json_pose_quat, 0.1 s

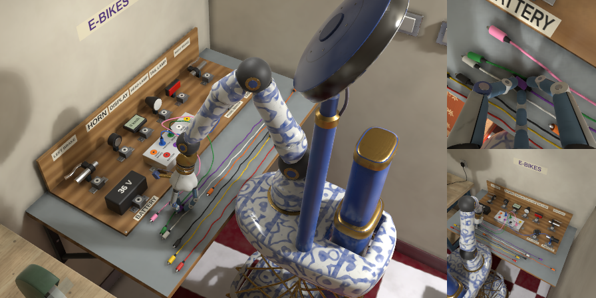R 363 213 20, 0 27 -96, -1 -96 -27, 19, tips 0 -16 145, 15 10 146, -16 9 147. Base. Camera -338 1016 1387, 38 -58 -72, -84 -54 -1
{"arm": {"position": [0.363, 0.213, 0.020], "rotation": [0.138, -0.990, 0.006, -0.001], "gripper": 0.019, "thumb": [0.000, -0.016, 0.145], "index": [0.015, 0.010, 0.146], "middle": [-0.016, 0.009, 0.147]}, "base": [0.000, 0.000, 0.000]}

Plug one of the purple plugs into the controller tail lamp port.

{"arm": {"position": [0.363, 0.216, 0.016], "rotation": [0.137, -0.991, 0.006, 0.000], "gripper": 0.021, "thumb": [0.000, -0.019, 0.147], "index": [0.016, 0.010, 0.146]}}
